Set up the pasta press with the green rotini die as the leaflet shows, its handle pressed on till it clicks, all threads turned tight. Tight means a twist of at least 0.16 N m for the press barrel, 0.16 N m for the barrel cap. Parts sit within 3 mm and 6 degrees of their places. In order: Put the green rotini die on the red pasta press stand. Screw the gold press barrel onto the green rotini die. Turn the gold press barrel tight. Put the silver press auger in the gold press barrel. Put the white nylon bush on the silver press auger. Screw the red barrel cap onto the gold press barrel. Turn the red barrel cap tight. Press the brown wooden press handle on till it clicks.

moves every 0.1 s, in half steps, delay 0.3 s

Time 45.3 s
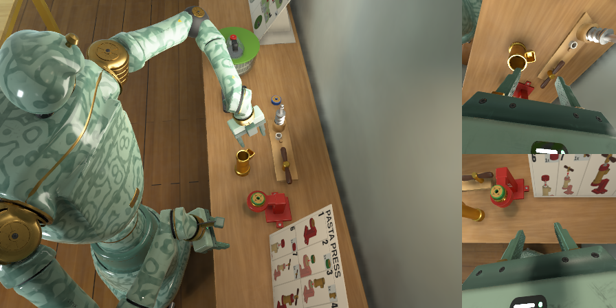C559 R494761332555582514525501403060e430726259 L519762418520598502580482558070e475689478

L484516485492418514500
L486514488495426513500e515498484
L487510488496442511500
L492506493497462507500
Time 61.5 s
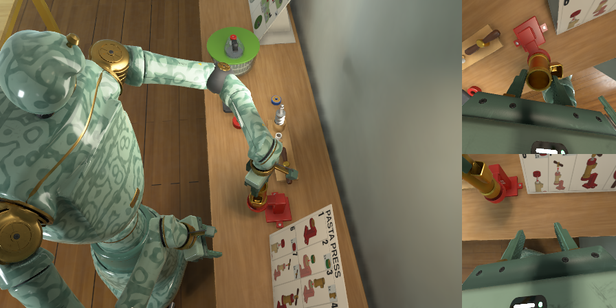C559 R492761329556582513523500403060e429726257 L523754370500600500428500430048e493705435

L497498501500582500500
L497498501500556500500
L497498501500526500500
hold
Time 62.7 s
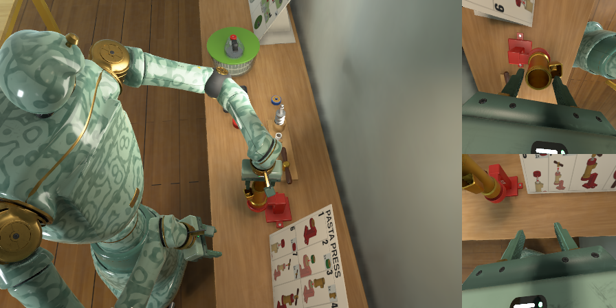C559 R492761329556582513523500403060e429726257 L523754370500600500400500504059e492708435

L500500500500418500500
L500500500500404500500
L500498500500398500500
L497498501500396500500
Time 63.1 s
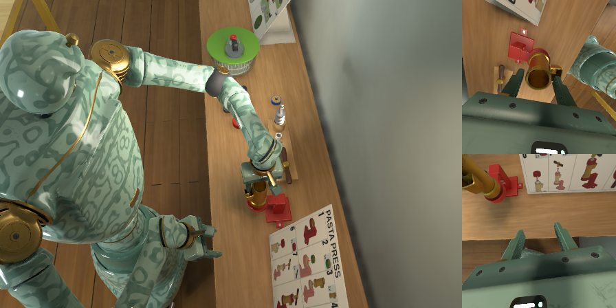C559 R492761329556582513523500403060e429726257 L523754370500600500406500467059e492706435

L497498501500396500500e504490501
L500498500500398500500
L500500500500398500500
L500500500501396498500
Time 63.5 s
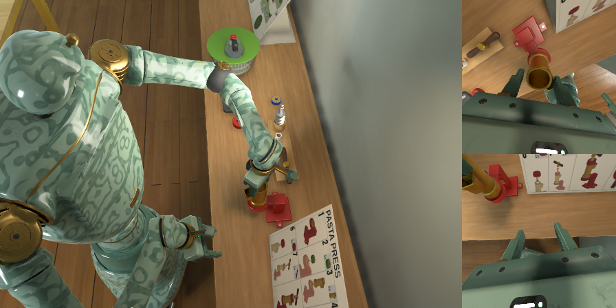C559 R492761329556582513523500403060e429726257 L523754370500600500456500410059e494703436

L498498499501398498500
L498498499500398500500
L500498500500396500500
L500498500500398500500
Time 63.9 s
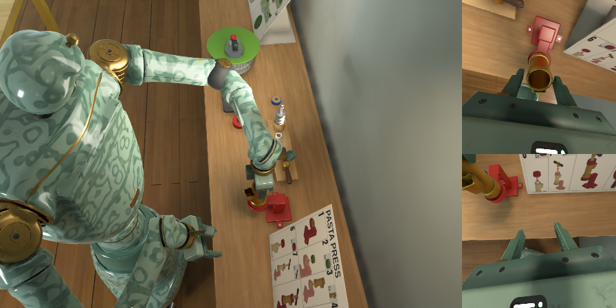C559 R492761329556582513523500403060e429726257 L523754370500600500530500405059e495699436

L500498500500396500500
L497500501500398500500
L498500499500398500500
L500498500500398500500
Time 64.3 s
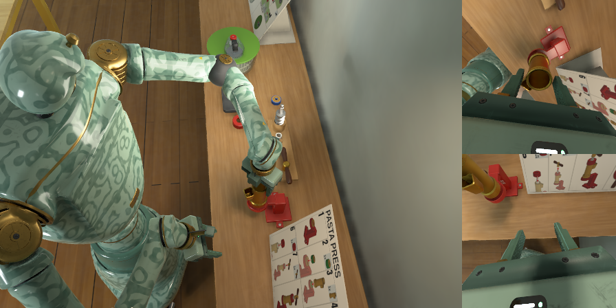C559 R492761329556582513523500403060e429726257 L523754370500600500588500453059e496696437

L500498500500396500500
L500498500500396500500
L500498500500398500500
L498498499498398499500
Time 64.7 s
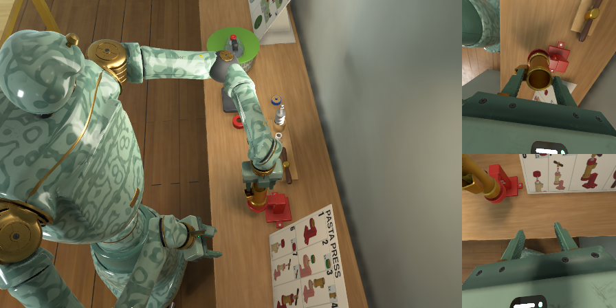C559 R492761329556582513523500403060e429726257 L523754370500600500596500528059e497692437

L497500501498396499500
L499498502500396500500
L500498500500398500500
L498498499500400500500
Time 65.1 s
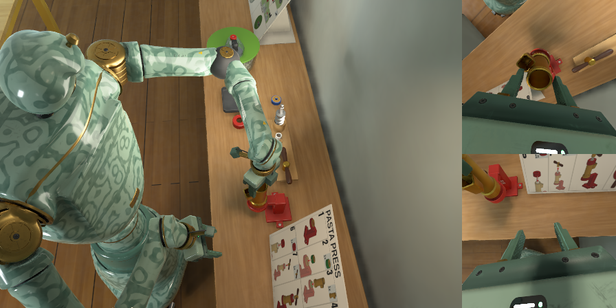C559 R492761329556582513523500403060e429726257 L523754370500600500549500587059e497688437

L498500499500412500500
L500498500500428500500
L500498500500458500500
L498498499500486500500
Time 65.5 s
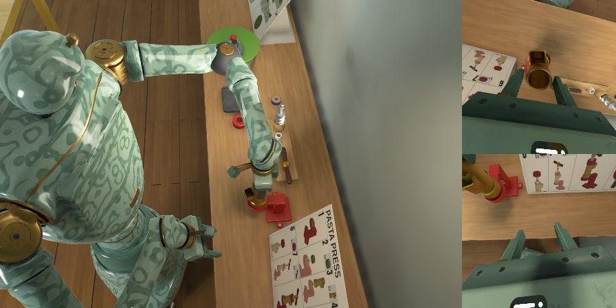C559 R492761329556582513523500403060e429726257 L523754370500600500480500598059e498684436

hold
hold
L499500502500502500460
L499500502500500500460
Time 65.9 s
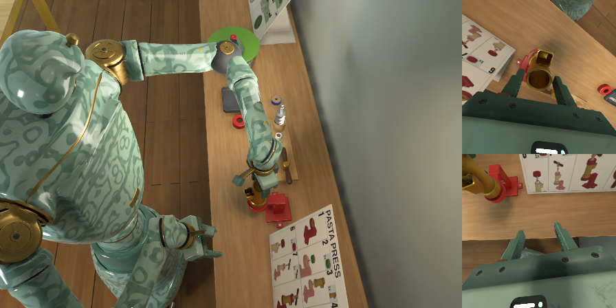C559 R492761329556582513523500403060e429726257 L523754370500600500461500592059e498683436

L500500500500500500460
L500498500500500500490
L500498500500506500490
L500498500500530500490
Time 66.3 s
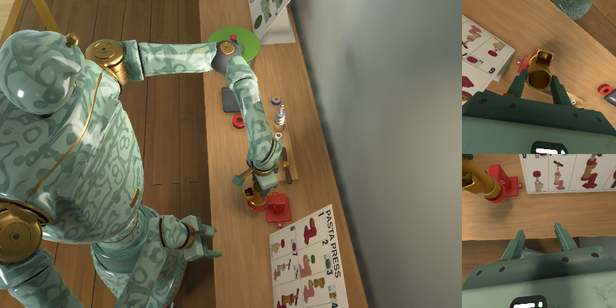C559 R492761329556582513523500403060e429726257 L523754370500600500461500592047e498683436

L500498500500558500500
L500498500500580500500
L500498500500594500500
L500498500500600500500
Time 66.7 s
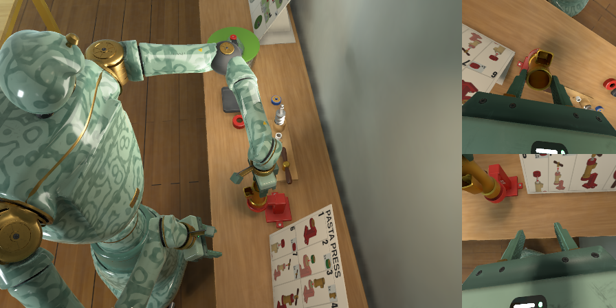C559 R492761329556582513523500403060e429726257 L523754370500600500483500598047e498684436

L500498500500602500500
L500498500500602500500
L500498500500602500500
L498498499500604500500
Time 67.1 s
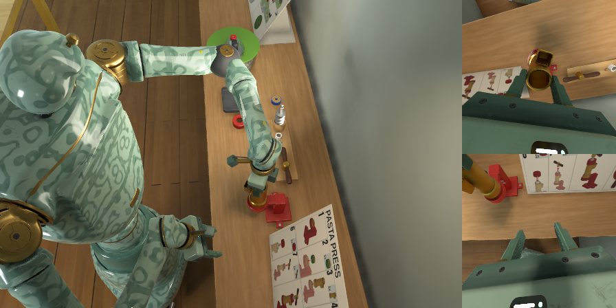C559 R492761329556582513523500403060e429726257 L523754370500600500554500584047e497688437

L498498499500602500500
L498498499502602501500
L498498499502602501500
L498498499500602500500
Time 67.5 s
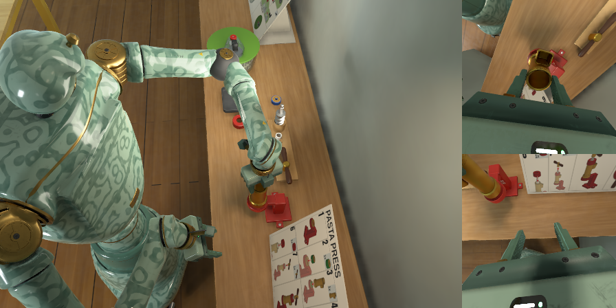C559 R492761329556582513523500403060e429726257 L523754370500600500597500524047e496692437

L498498499499602502500
L498498499499602502500
L497498501499602502500
L497498501502602501500
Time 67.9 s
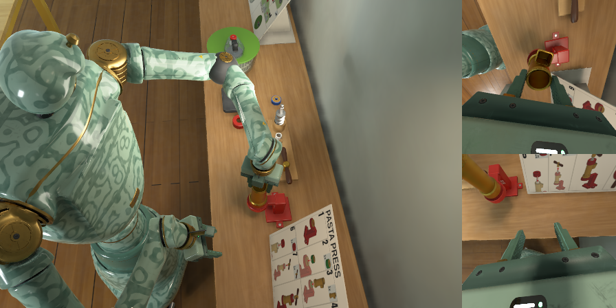C559 R492761329556582513523500403060e429726257 L523754370500600500586500449047e496695437

L497498501502604501500
L497498501502602501500
L497498501502602501500
L497498501502602501500e493522495
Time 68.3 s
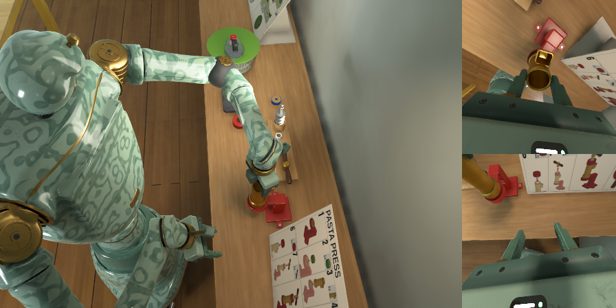C559 R492761329556582513523500403060e429726257 L523754370500600500527500404047e495699437

L497498501502604501500
L497498501502604501500
L497498503500602500500
L497498503500602500500
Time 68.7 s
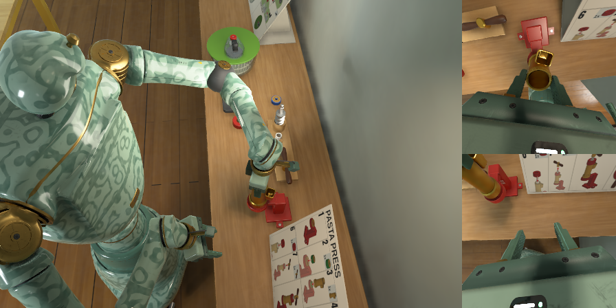C559 R492761329556582513523500403060e429726257 L523754370500600500452500412047e493703436

L497498503502600501500
L497498503502588501500
L497498503500570500500
L497498503500542500500
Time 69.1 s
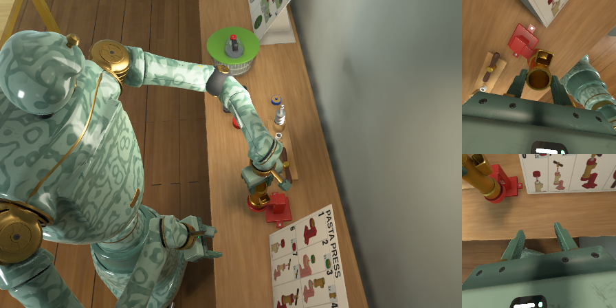C559 R492761329556582513523500403060e429726257 L523754369500600500405500470047e492707435

hold
hold
hold
L499498504500498500511
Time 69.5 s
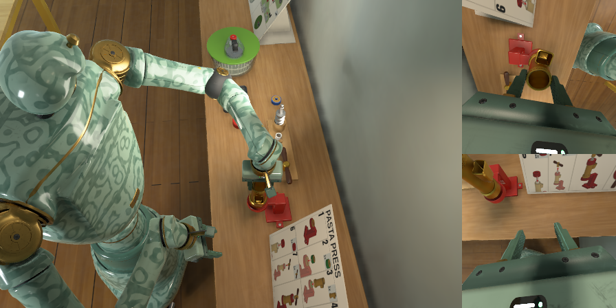C559 R492761329556582513523500403060e429726257 L523754369500600500400500504047e492708434

hold
hold
L498498499
L498498499502484501500
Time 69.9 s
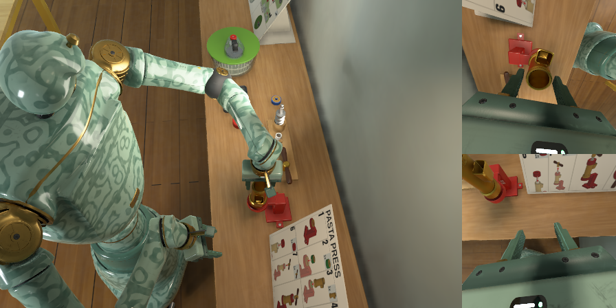C559 R492761329556582513523500403060e429726257 L523754370500600500400500503058e492708435

L500498500500458500500
L500500500500430500500
L500500500500410500500
L498498499500400500500
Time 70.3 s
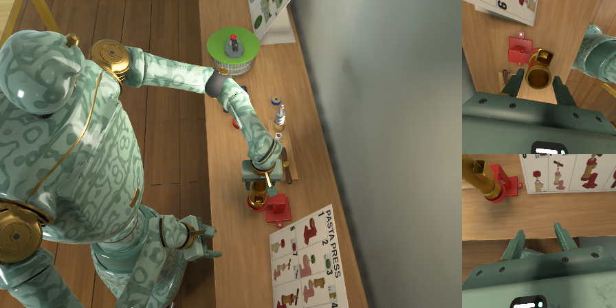C559 R492761329556582513523500403060e429726257 L523754370500600500401500489058e492707435

L498498499500398500500
L497500501501398498500
L499498502501396498500
L500498500500396500500
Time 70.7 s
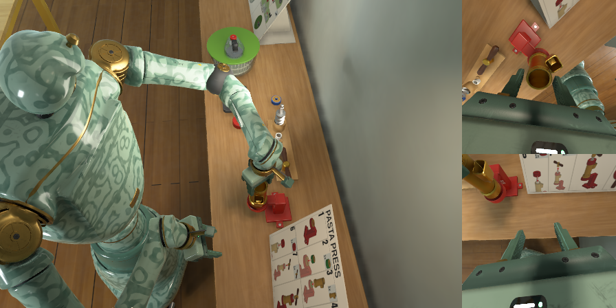C559 R492761329556582513523500403060e429726257 L523754370499600500432500427058e493704436

L500498500500398500500e502490501
L500500500500400500500
L500498500500398500500
L500498500500396500500
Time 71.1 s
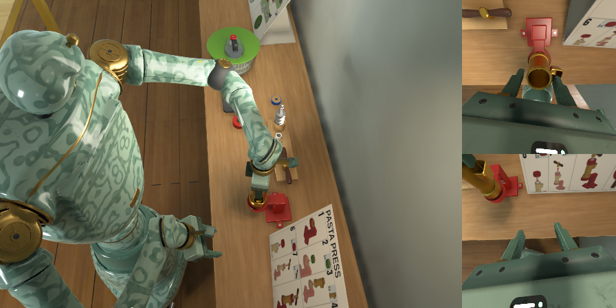C559 R492761329556582513523500403060e429726257 L523754370500600500502500400058e494700436

L498498499501396498500
L498500499501398498500
L498500499500398500500
L500498500500398500500
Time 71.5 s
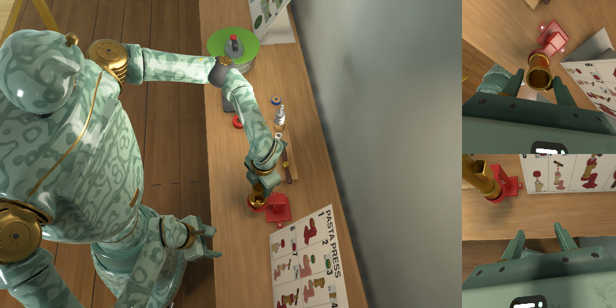C559 R492761329556582513523500403060e429726257 L523754370500600500571500430058e495697437

L499498502500398500500
L500498500498398499500
L498498499498398499500
L498498499500398500500
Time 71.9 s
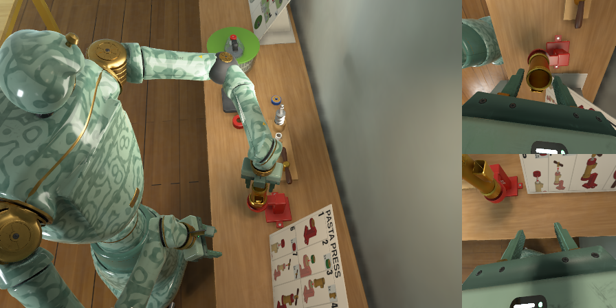C559 R492761329556582513523500403060e429726257 L523754370500600500600500500058e496693437

L499500502500398500500
L500498500500398500500
L500498500500398500500
L500498500500398500500
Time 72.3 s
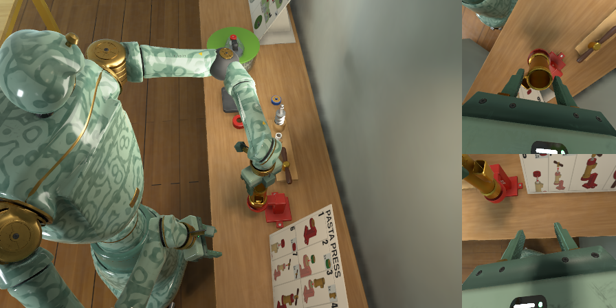C559 R492761329556582513523500403060e429726257 L523754370500600500573500569058e497690437

L497500501500396500500
L498498499498404499500
L498498499498418499500
L500498500500442500500
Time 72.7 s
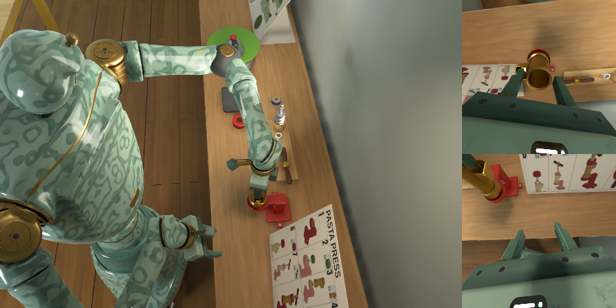C559 R492761329556582513523500403060e429726257 L523754370500600500504500600058e498686436

L500500500500474500500
hold
hold
hold
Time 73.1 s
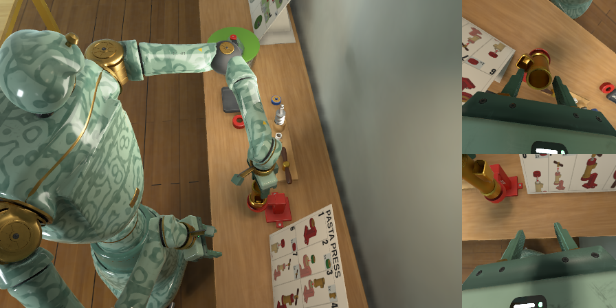C559 R492761329556582513523500403060e429726257 L523754370500600500462500592058e498683436

L498498499500500500460
L498498499500500500460
L500498500500500500460
L499500502500500500490
L499500502500516500490
